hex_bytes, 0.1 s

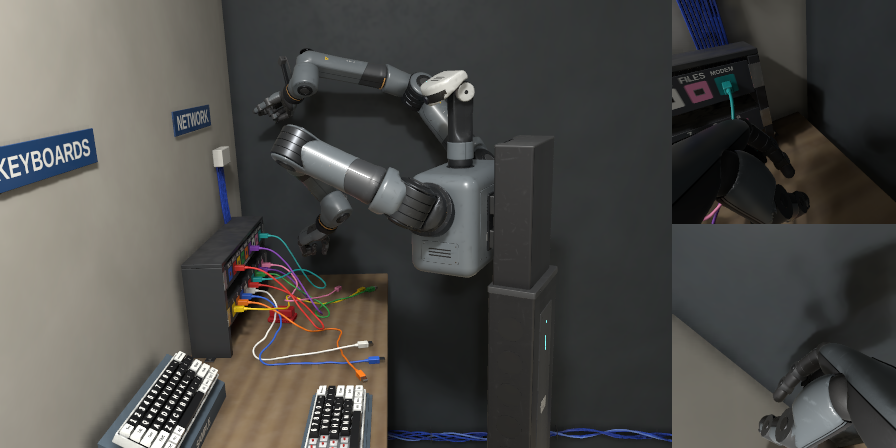R -236 115 1863, -89 42 16, 29 27 92, 9, tips 26 28 124, 25 64 125, 6 44 75, -13 40 67. L -87 540 1769, 14 88 46, 97 -4 -23, 9, tips 26 -28 124, 25 -64 124, 6 -43 75, -13 -40 67. Base. Camera 674, -1 25 97, 100 5 0

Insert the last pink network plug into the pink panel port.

800800800800800800E588008008008008008008008008008008008007C68199017AF7F487DE74800800800800800800800800800800800800800800800
